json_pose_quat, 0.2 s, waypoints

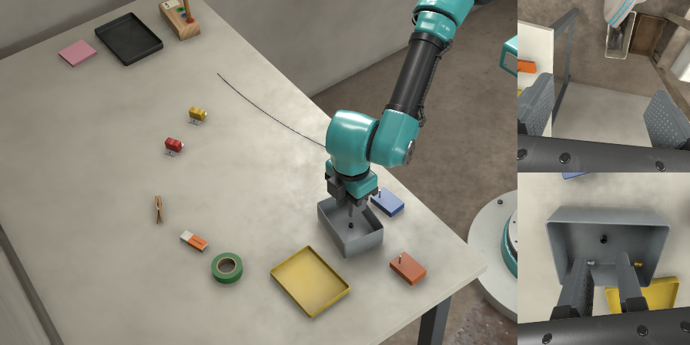R 797 -68 882, 0 1 -100, 0 100 1, 26. L 604 317 1119, 0 0 -100, 0 100 0, 94. Camera 1404 612 2021, -34 -57 -75, -80 60 -9
{"right": {"position": [0.797, -0.068, 0.882], "rotation": [0.002, 0.000, 1.000, 0.003], "gripper": 0.026}, "left": {"position": [0.604, 0.317, 1.119], "rotation": [0.000, 0.000, 1.000, -0.001], "gripper": 0.094}}

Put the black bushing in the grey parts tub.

{"right": {"position": [0.787, -0.068, 0.932], "rotation": [-0.002, 0.000, 1.000, 0.003], "gripper": 0.066}}
